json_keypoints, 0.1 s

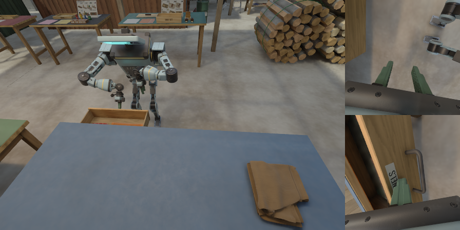R 498 -98 734, 66 0 -75, -75 0 -66, 0. L 327 108 824, 6 8 -99, -100 0 -6, 44. Base. Camera 1501 522 1736, -69 -9 -72, -9 100 -4
{"right": {"points": [417.8, -97.8, 823.2, 505.0, -97.8, 740.2, 490.1, -97.8, 726.9]}, "left": {"points": [319.6, 98.3, 943.3, 295.2, 108.3, 821.9, 359.2, 108.1, 826.0]}, "base": [0.0, 0.0, 0.000]}

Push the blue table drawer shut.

{"right": {"points": [443.2, -98.0, 818.7, 537.8, -96.5, 744.2, 523.9, -96.5, 729.3]}, "left": {"points": [319.8, 98.6, 943.1, 295.3, 108.6, 821.7, 359.3, 108.4, 825.7]}}
